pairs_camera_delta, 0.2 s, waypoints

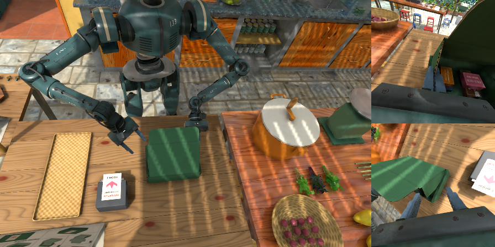R -204 90 907, 42 64 64, -68 69 -24, 62. L 55 108 1033, 5 99 -14, -99 3 -14, 2. Base. Camera 1023, 12 -57 -81

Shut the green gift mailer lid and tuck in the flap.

R: position x=+1 y=-9 z=-18 rotation rx=-2.9 ry=-9.1 rz=-2.6 | L: position x=+0 y=+2 z=+4 rotation rx=+1.0 ry=-0.2 rz=+0.6 grip=-2 | base forward=+0 left=+0 turn_left=+0.0
